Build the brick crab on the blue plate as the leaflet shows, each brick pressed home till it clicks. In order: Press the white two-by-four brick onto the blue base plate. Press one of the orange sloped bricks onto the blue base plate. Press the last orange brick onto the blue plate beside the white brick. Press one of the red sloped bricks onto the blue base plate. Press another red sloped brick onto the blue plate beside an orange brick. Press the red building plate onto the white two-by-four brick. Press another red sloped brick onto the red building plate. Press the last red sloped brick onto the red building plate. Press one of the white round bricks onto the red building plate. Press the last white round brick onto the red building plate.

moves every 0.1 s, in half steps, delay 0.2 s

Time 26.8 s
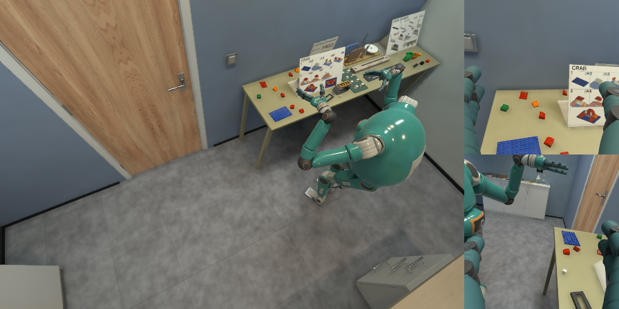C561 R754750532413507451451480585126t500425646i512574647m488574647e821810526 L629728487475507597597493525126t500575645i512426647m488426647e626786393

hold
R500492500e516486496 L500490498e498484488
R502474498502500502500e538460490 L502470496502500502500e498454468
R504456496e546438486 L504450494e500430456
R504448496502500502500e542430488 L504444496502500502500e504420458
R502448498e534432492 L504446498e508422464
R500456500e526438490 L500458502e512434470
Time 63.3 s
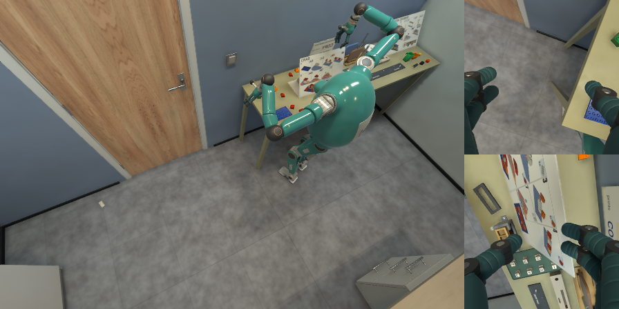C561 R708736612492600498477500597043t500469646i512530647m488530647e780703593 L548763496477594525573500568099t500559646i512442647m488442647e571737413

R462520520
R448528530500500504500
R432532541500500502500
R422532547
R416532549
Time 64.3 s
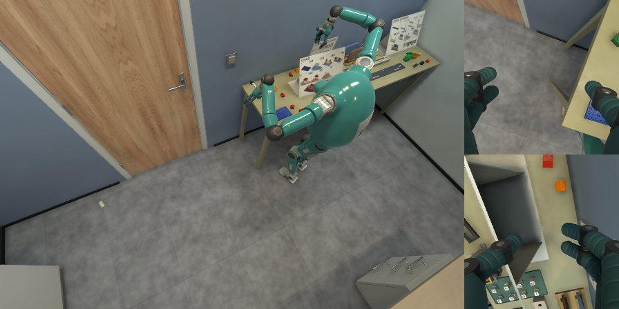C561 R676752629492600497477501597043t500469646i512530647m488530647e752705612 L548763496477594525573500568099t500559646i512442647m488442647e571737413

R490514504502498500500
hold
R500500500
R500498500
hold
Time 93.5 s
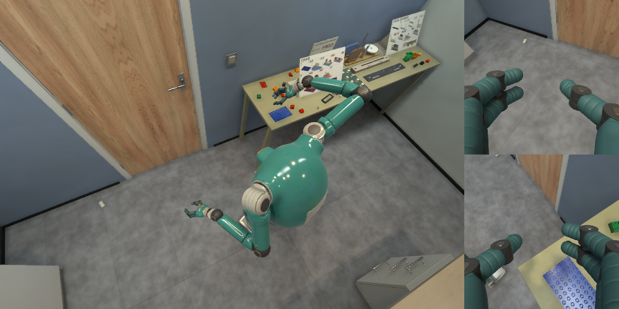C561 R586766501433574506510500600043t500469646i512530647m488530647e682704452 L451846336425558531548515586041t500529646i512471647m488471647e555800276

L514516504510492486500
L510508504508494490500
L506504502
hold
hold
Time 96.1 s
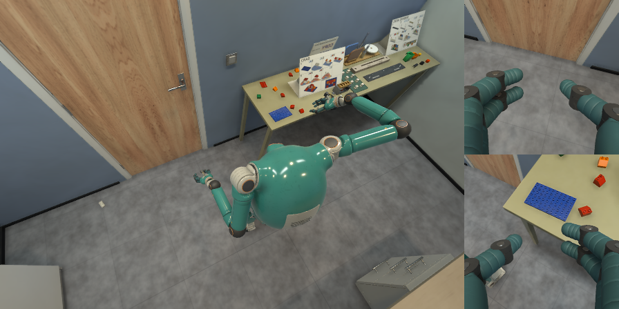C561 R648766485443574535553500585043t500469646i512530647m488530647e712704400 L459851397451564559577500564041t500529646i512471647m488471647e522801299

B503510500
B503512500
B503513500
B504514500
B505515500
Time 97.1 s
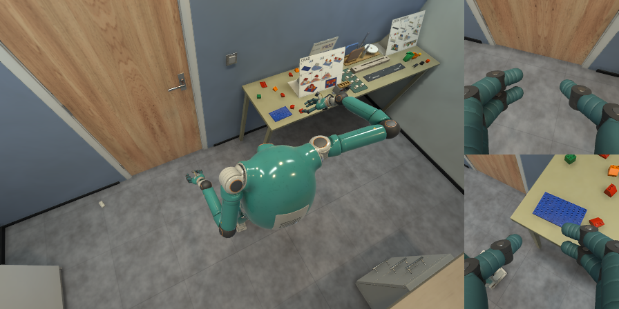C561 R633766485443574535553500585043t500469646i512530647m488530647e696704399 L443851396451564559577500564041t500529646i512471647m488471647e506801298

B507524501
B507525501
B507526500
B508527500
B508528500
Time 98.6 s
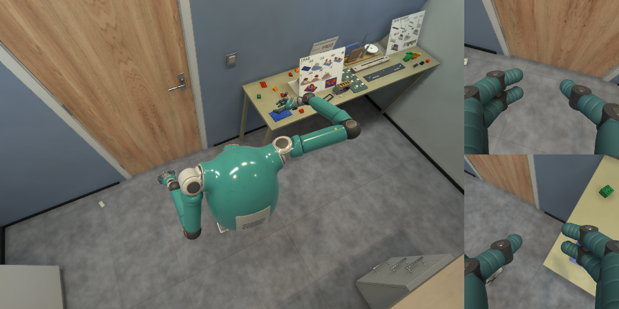C561 R584766483443574535552500585043t500469646i512530647m488530647e646704397 L394851394451564559577500564041t500529646i512471647m488471647e456801296

B511538501
B511538500
B511539500
B511540500
B511540501
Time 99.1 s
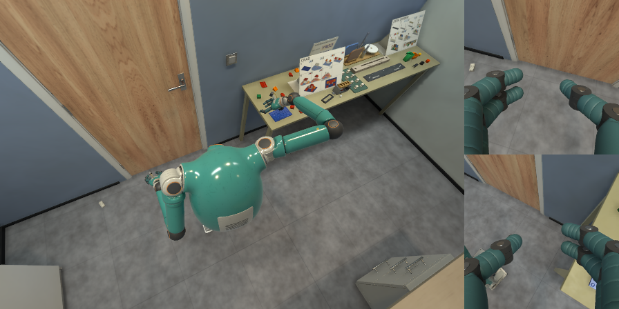C561 R562766482443574535552500585043t500469646i512530647m488530647e625704397 L373851393451564559577500564041t500529646i512471647m488471647e435801295

B511540501
B511541500
B511541500
B512541500
B512541501
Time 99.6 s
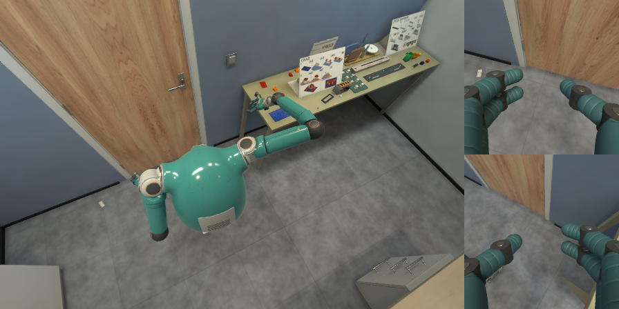C561 R539766481443574535552500585043t500469646i512530647m488530647e602704396 L350851391451564559576500564041t500529646i512471647m488471647e412801293

B511541500
B511542500
B512542500
B512541501
B511541501
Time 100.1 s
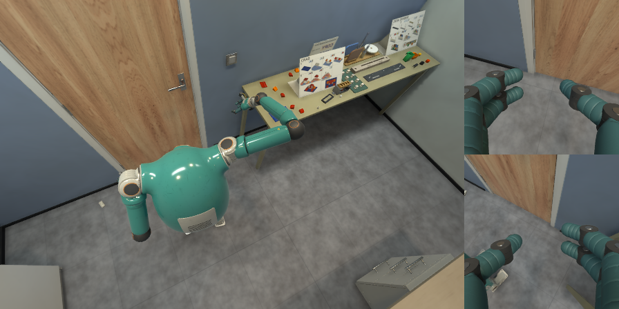C561 R516766480443574535552500585043t500469646i512530647m488530647e578704395 L327851390450564559576500565041t500529646i512471647m488471647e389801292

B511541500
B511541500
B511540500
B511540501
B511540501
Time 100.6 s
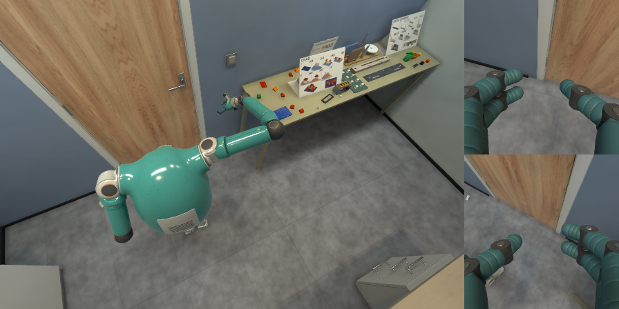C561 R492766479443574535552500585043t500469646i512530647m488530647e555704394 L303851389450564558576500565041t500529646i512471647m488471647e366801291

B511539500
B511539500
B511538500
B511538501
B510537501
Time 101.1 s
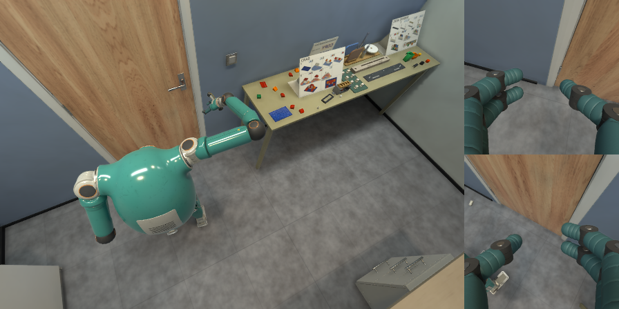C561 R470766478443574535552500586043t500469646i512530647m488530647e533704393 L281851387450564558576500565041t500529646i512471647m488471647e344801290

B510536500
B510535500
B510535500
B509534500
B509533500
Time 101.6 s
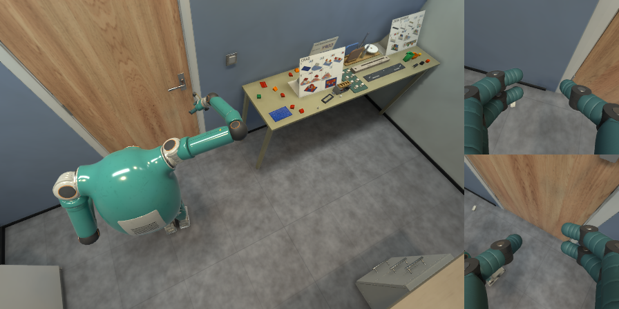C561 R449766477443574535552500586043t500469646i512530647m488530647e513704392 L260851386450564558576500565041t500529646i512471647m488471647e324801289

B509532501
B509531501
B508530500
B508529500
B508528500
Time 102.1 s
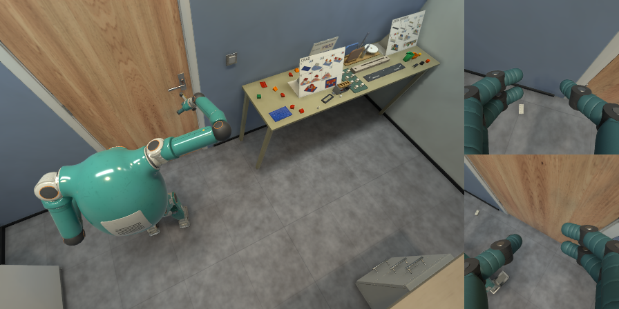C561 R430766476443574534552500586043t500469646i512530647m488530647e495704391 L242851385450564558576500565041t500529646i512471647m488471647e306801288

B507526500
B507525500
B507524501
B506523501
B506522500
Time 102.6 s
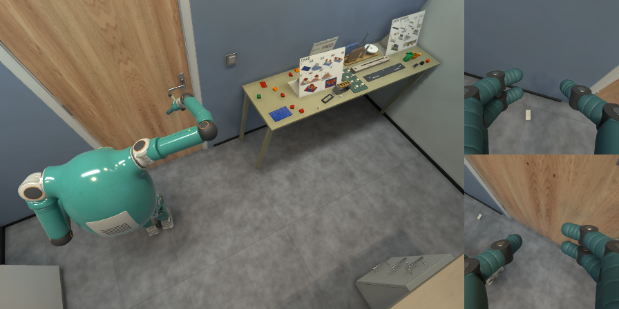C561 R415766475443574534552500586043t500469646i512530647m488530647e480704390 L227851384450564558576500565041t500529646i512471647m488471647e291801287

B506521500
B505519500
B505518500
B505516500
B504515500
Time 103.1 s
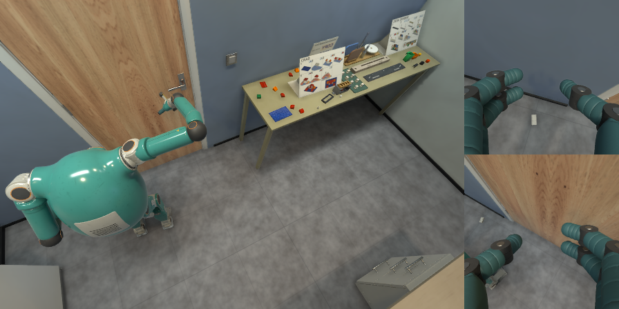C561 R403766475443574534551500586043t500469646i512530647m488530647e468704390 L215851383450564558576500565041t500529646i512471647m488471647e280801286

B503513500
B503512500
B503511500
B503509500
B502508500
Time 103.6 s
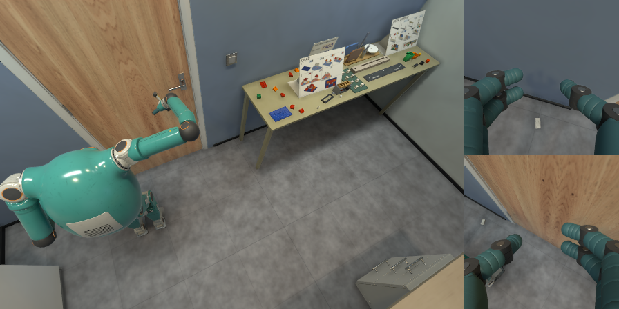C561 R396766474443574534551500586043t500469646i512530647m488530647e461704389 L208851383450564558576500565041t500529646i512471647m488471647e272801286

B502506500
B501505500
B501503500
hold
hold
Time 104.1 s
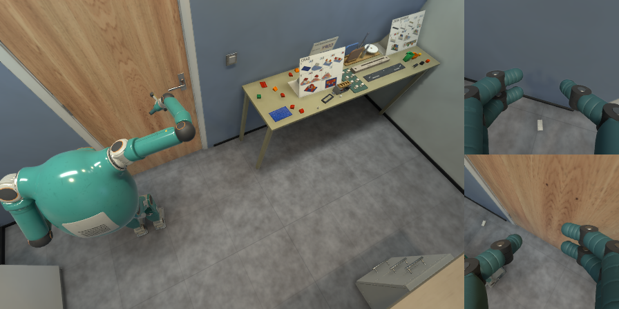C561 R392766474443574534551500586043t500469646i512530647m488530647e458704389 L204851383450564558576500565041t500529646i512471647m488471647e269801285

hold
hold
hold
hold
R500506500 L500506498
R500514500498500500500e496504504 L502512496498500500500e512510506
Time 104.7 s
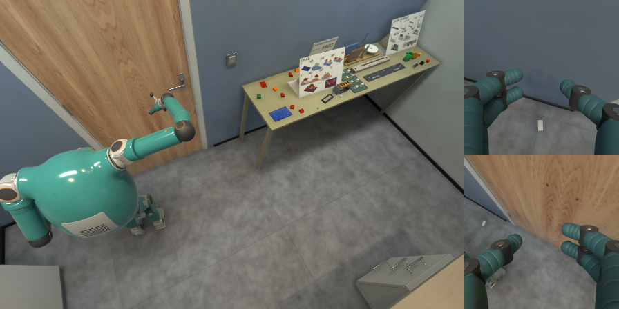C561 R392766474443574534551500586043t500469646i512530647m488530647e458704389 L204851383450564558576500565041t500529646i512471647m488471647e269801285

R500522500e492508504 L502520496e520518510
R500530500e492516502 L502528498e518522510
R500528500500500500500e492520500 L498528500500500500500e514526508
R500536500e490526500 L500536498e514532508
R500542500e488532498 L500540498e514538508
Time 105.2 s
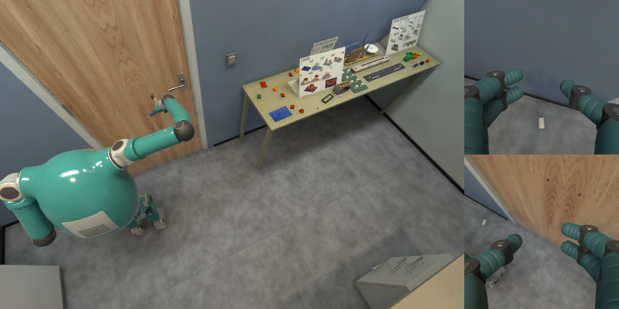C561 R392772474443575533551501586043t500469646i512530647m488530647e456707390 L204856382450565557576501565041t500529646i512471647m488471647e273805287

R500544500e488536498 L500544502e512542510
R500548500e490538500 L500550502e512542510
R500546500e492538500 L498548502e510542510
R500540500e492538498 L500540500e508540508
R500538500e494538496 L500538500e508540506
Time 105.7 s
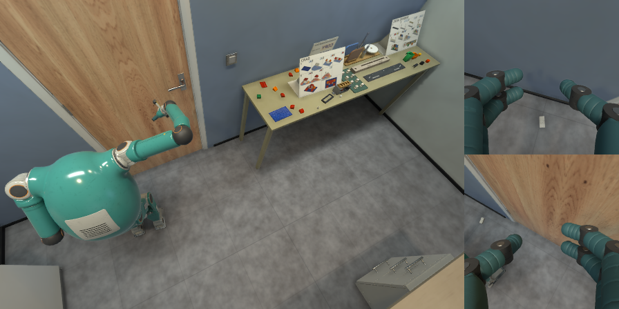C561 R392783474443575533551501586043t500469646i512530647m488530647e454714390 L204867381450565557576501565041t500529646i512471647m488471647e276814289

R500540500e494538496 L500540500e506540506
R500540500e494538498 L500542502e506540506
R500540500e494538498 L500540502e504540506
R500540500e496538498 L498540502e504540506
R500538500e496538498 L498538500e504538504
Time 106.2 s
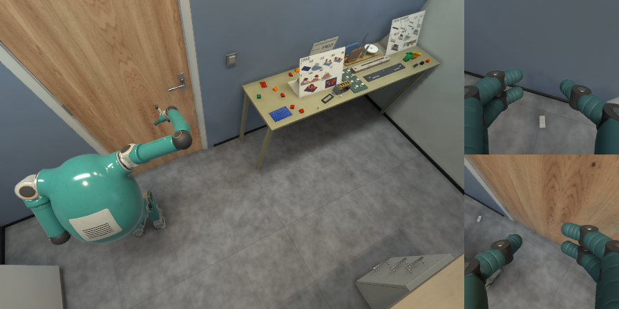C561 R392795474443575533551501586043t500469646i512530647m488530647e451726390 L204880382450565557576501565041t500529646i512471647m488471647e278827291

R500536500e496538496 L500536500e504536504
R500540500e496538498 L500540502e506538504
R500540500e496538498 L500542502e506538506
R500542500e496538500 L500544500e506536504
R500542500e496536500 L500540500e504536504
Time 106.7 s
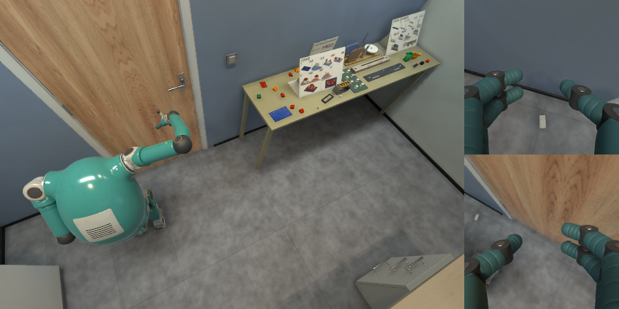C561 R392806474443575533551501586043t500469646i512530647m488530647e450737389 L204891382450565557576501565041t500529646i512471647m488471647e279837293

R500540500e496536500 L500540500502500500500e504536504
R500538500e496538498 L500538502e504536504
R500542500e496538500 L500544500e504538506
R500544500e496540500 L500542500e504538506
R500544500e498542500 L500544500e504538506
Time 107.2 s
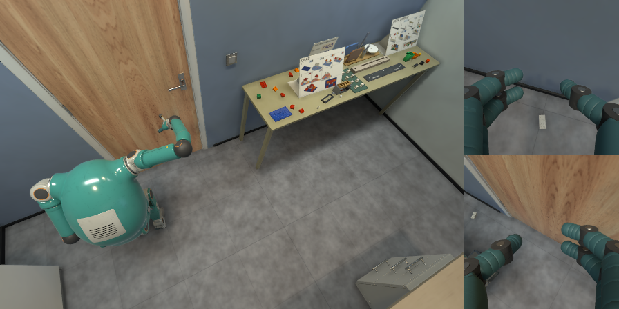C561 R392817474443575533551501586043t500469646i512530647m488530647e449747389 L204902382450565558576500565041t500529646i512471647m488471647e280847294

R500542500e500546498 L500542502e502536506
R500540500e502550496 L500542500e502536506
R500540502e504558494 L500540500e504536504
R500544502e508568494 L500542500e504538504
R498550504e506566500 L500544500e502538506
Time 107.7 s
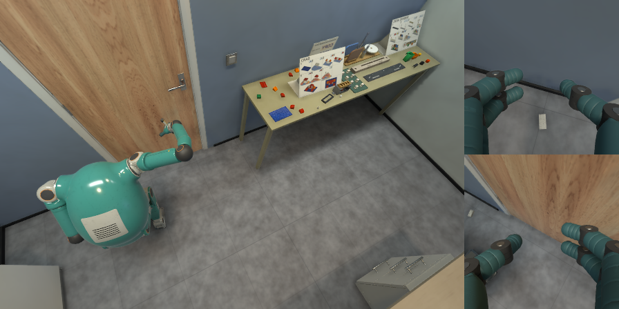C561 R392829474443575533551501586043t500469646i512530647m488530647e449760389 L204914382451565558576500565041t500529646i512471647m488471647e281857295

R498556504498500500500e500554508 L500544500e502538506
R498560504496500498500e496546516 L500544500e502538506
R498556506494500498500e496542516 L500540500e502536504
R498554506494500498500e494542516 L500538500500498500500e502536504
R498560506496500498500e494542518 L500542500e502538506
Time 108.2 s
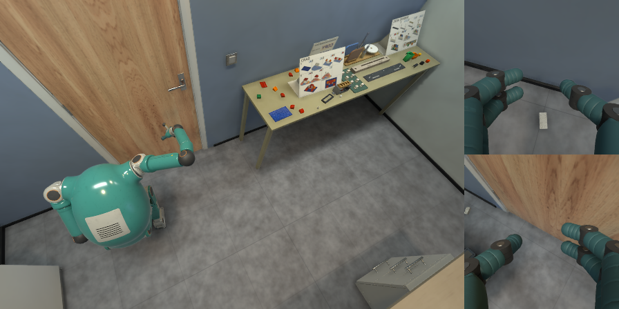C561 R392843475444576532551502586043t500469646i512530647m488530647e449775391 L204925382451565558576500565041t500529646i512471647m488471647e282868296

R498564506496500498500e494542520 L500544500e502538506
R498560506494500498500e494542520 L498540500e502536506
R498556506e494542518 L498538500e502536506
R498556508496500498500e494542518 L500540502e502536506
R498558506494500498500e494542518 L500540502e502536504
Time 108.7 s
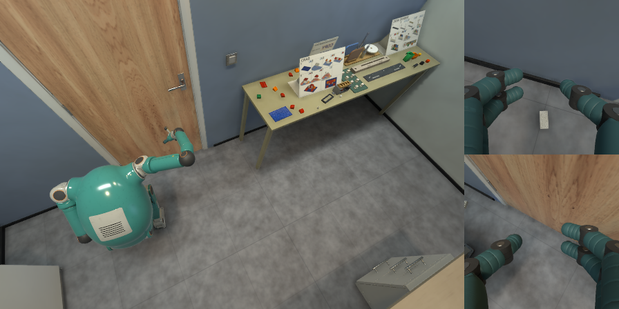C561 R391859477445579528551506586043t500469646i512530647m488530647e448787396 L204936382450565558576500565041t500529646i512471647m488471647e282877298

R498558506e494542520 L500540500e504536504
R498554506496500500500e494540516 L500538500e504534506
R498546506496500498500e494540512 L500534500e504532504
R498538506e492538506 L500526500e504530502
R498528504498500500500e494530504 L500520500e506524502
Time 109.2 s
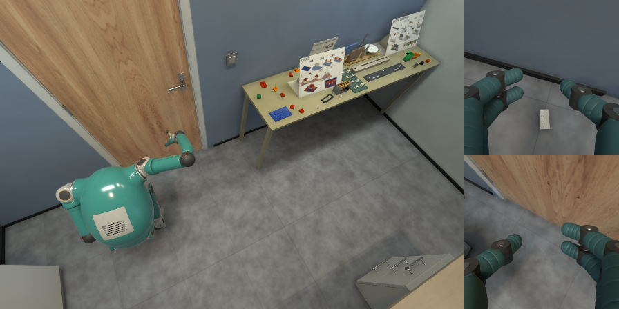C561 R391874478446580525552509585043t500469646i512530647m488530647e446798400 L204947383450565558576500565041t500529646i512471647m488471647e283887299

R500518502e498518504 L500514500502500500500e506516504
R500510500e500508504 L498508500
R500506500
hold
hold
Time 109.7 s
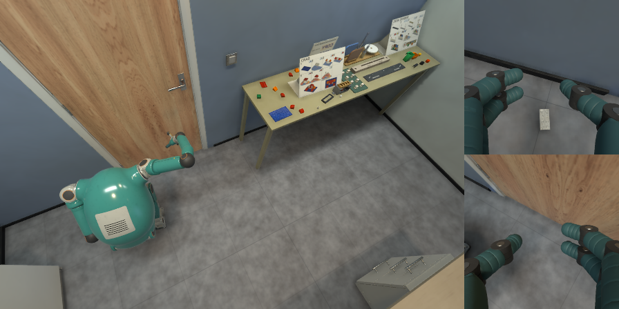C561 R390880479446581524552509585043t500469646i512530647m488530647e445802401 L204950383450564558576500565041t500529646i512471647m488471647e284891300

hold
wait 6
L506542502498502504500
L514582504496504510500
L516596506494506512500
L516594506494506510500
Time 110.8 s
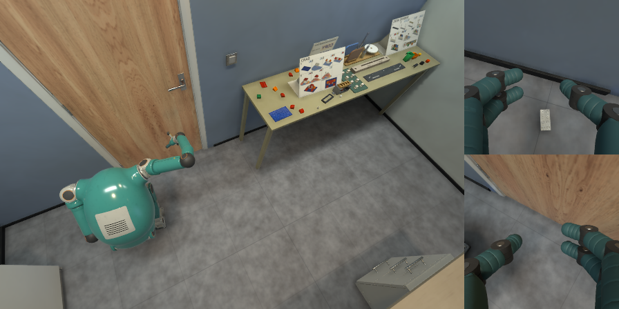C561 R390880479446581524552509585043t500469646i512530647m488530647e445802401 L204957383449564558576502564041t500529646i512471647m488471647e284893302

L516596506496504510500
L516596506496504510500
L514596506494506510500
L514594504494506510500
L516594504494504510500
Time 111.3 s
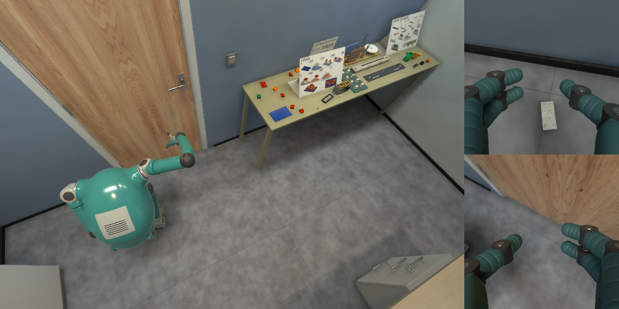C561 R390880479446581524552509585043t500469646i512530647m488530647e445802401 L208982384445561558578513561041t500529646i512471647m488471647e281902311

L514592504494504510500
L508570504
L504544500
L502522498
hold
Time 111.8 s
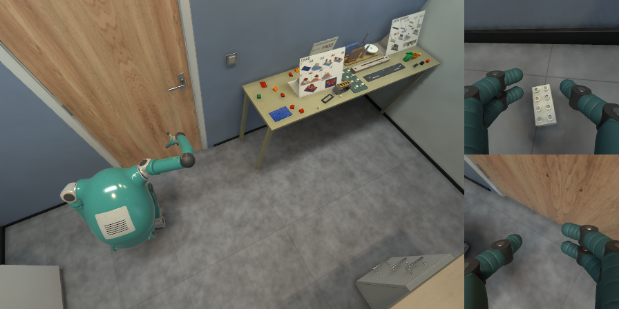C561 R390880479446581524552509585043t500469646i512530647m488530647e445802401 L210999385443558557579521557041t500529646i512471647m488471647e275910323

hold
hold
L492526496
L486548492
L490548496
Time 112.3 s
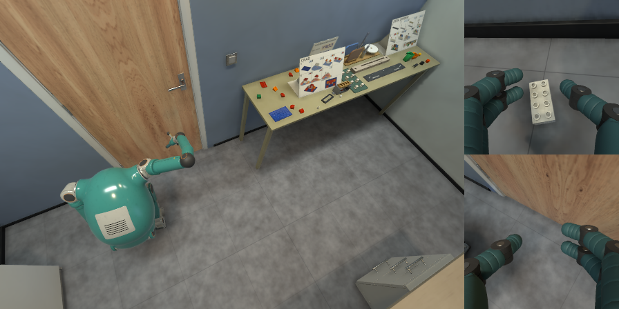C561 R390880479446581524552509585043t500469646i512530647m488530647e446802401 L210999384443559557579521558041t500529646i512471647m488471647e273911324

L498536498
L500526500
L500518500
hold
hold
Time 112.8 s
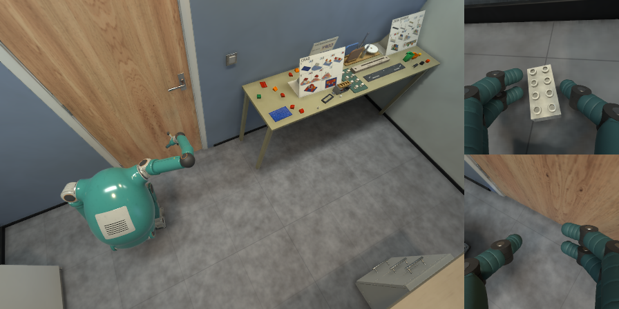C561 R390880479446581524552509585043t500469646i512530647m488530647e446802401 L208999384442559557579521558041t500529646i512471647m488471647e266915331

hold
L500500502500498500500t500498500i500501500m500501500
Lt500494498i500504499m500504499
L500500502500498500500t500495500i500507500m500507500
Lt500495500i500510500m500510500
Lt500497501i500504501m500504501
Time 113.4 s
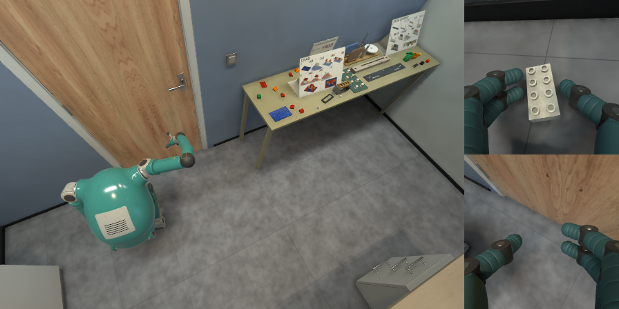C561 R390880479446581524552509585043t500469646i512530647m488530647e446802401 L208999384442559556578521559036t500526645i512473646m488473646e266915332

Lt500496500i500505500m500505500
Lt500497499i500501499m500502499
Lt500492497i500506498m500507497
Lt500487495i500509497m500511496
Lt500487495m500512496
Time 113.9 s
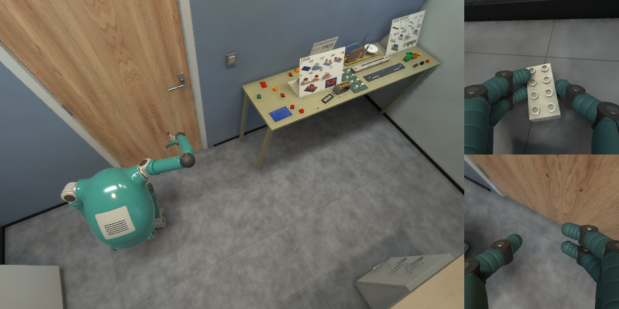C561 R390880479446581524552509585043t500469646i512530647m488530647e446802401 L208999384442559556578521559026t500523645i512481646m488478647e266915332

L498500502t500487496i500507498m500514496e510502504
Lm500515496e516502510
Lm500517495e516502512
L502500500i500502499m500518494e514502512
Lt500490497i500501500e514502510
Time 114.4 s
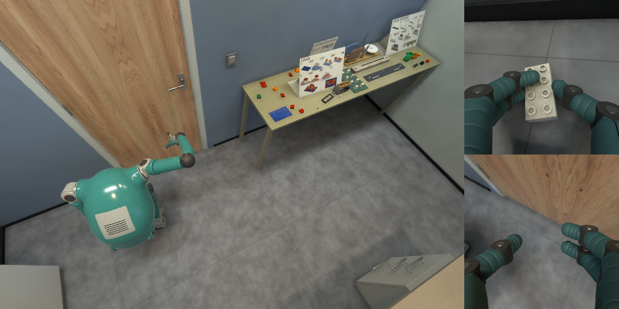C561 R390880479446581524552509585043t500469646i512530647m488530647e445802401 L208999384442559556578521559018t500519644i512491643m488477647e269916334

Lt500491497m500516495e514502510
L500492502i500499501
L500482502t500492497m500514496
L500468498t500493498i500498501
L498454498m500513496
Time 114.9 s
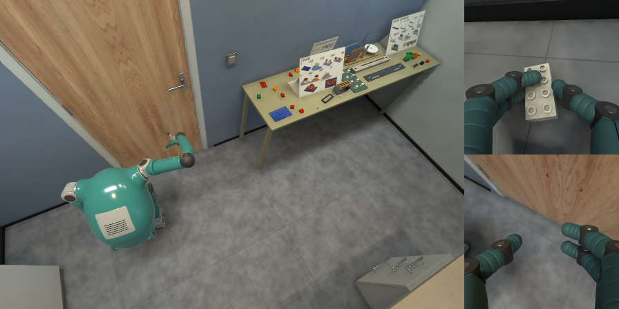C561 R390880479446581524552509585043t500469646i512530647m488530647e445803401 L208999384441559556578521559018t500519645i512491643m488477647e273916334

L496432502t500494498
L494416504i500498500m500514496
L494408504t500494498
L492408504502500500500
L490408504t500493498
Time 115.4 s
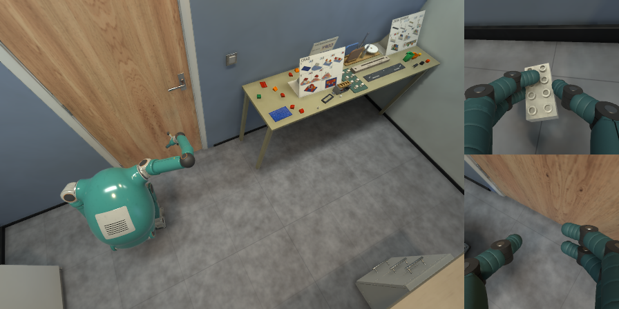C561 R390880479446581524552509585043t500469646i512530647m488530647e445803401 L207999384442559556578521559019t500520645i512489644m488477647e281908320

L490408504t500492497i500501500m500514496
L492406506t500491497
L492408506e506468462
L490408504500498502500e500470464
L490408504e498470464
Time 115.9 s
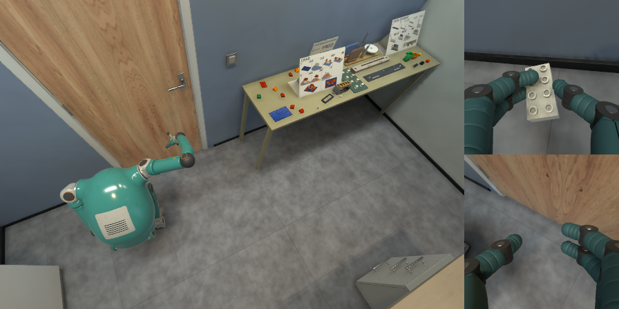C561 R390880479446581524552509585043t500469646i512530647m488530647e445802401 L206974386442559556578521559019t500520645i512489644m488478647e284899308

L492408504
L492414504502500500500t500492498
L496448502
L498482502
Lt500493498i500499501m500512497
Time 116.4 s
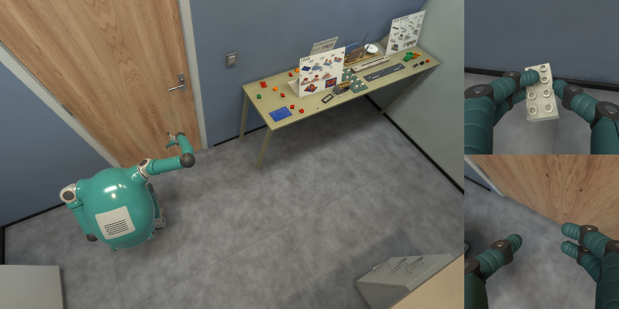C561 R390880479446581524552509585043t500469646i512530647m488530647e445802401 L204951388442559556578521559019t500520645i512489644m488478647e283892301

Lm500511497
Lt500494498i500498501m500510497
R500496500 L500498500t500495498
R500490500e498486500 L500490500i500498500e500492500
R500482500e500476502 L500484500t500495499e500486498
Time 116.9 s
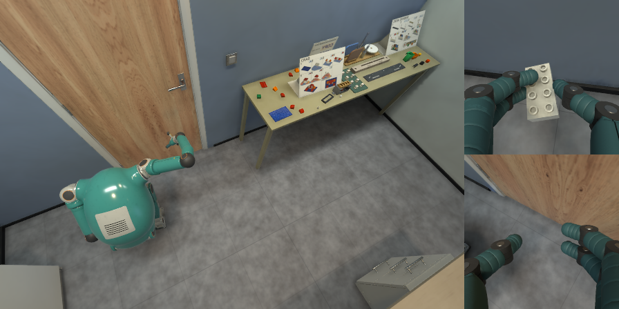C561 R390880479446581524551509585043t500469646i512530647m488530647e445802401 L204950388442559556578521559020t500520645i512488645m488478647e283892301

R500476498e502472502 L500478500m500511497e500480498
R500472498e502468502 L500472500t500493498i500501500m500512497e500476498
R500466500e504460502 L500464500t500492497m500512496e500472498
R500458500e504456502 L500458500t500491497i500502499e500468496
R500452500e504454498 L500452502t500492498i500501500m500511497e500464496
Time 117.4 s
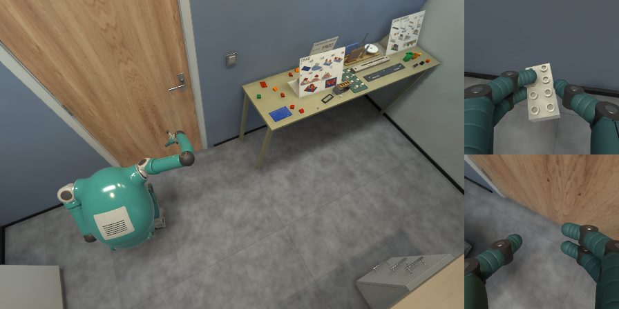C561 R390872479446581524551509585043t500469646i512530647m488530647e446794401 L204943388442559556578521559021t500521646i512487645m488479647e283886300

R500448500e504452498 L500448502t500493498m500510497e500462494
R500450500e504452500 L500450500e500462496
R500454500502500500500e504454500 L500454500i500499500e500464496
R500460500e506456502 L500458500502500500500t500494498e500466498
R500460500e506458504 L500460500e500466498
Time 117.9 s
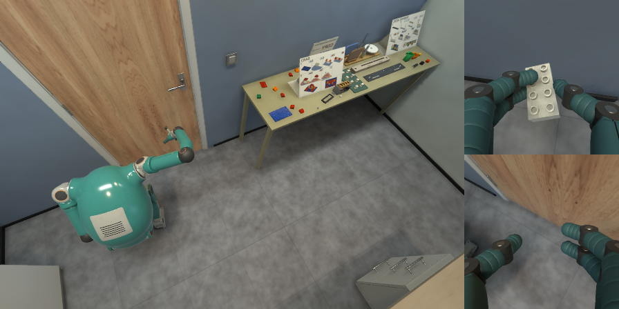C561 R390860479446581524552509585043t500469646i512530647m488530647e447784401 L204930388442559556578521559021t500521646i512488645m488478647e283879299

R502460500e506458504 L500460500t500495498m500509497e500466500
R500462500e504458504 L500462500e500466500
R500462500e504458504 L500462500t500494498m500510497e498466500
R500460500e504460504 L500462502t500492498m500511497e498466500
R500458500e504458504 L500460500t500491498i500501500e500466500
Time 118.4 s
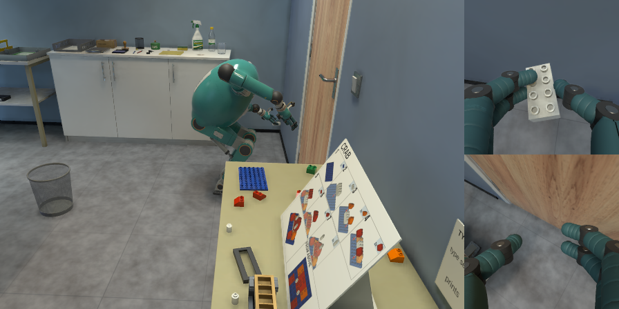C525 R590683743547580537552509415043t500469646i512530647m488530647e495605727 L596754950577558525516520403021t500521645i512487645m488479647e480703922

R500460500e502458495 L500460500t500491497i500502499m500512496e500466500
R502458499e500460496 L501458502e498464501
R502460499e500460496 L501458502i500501500m500512497e499464503
R500458500e501458497 L500456500t500493498i500499501m500511497e498464501
R500458500e501460497 L500458500e498464501
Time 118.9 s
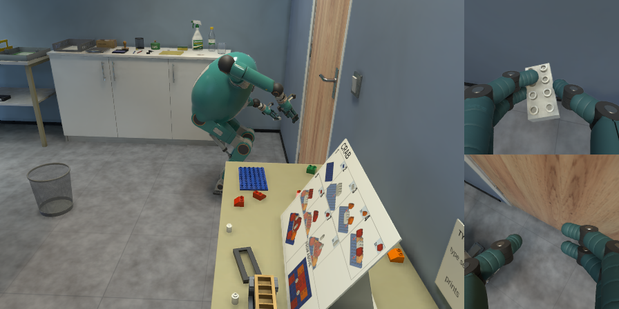C525 R590672743547580537552509415043t500469646i512530647m488530647e495594726 L596742950577558525516520403020t500521645i512489644m488478647e480693922

R500460500e501460497 L500460500t500494498e500464500
R500458500e501460497 L500460500e498464501
R500458500e499460498 L500458500t500495499m500510497e498464501
R500458500e499462498 L500456500i500499500e498464501
R500458500e499462498 L502456499e500466500
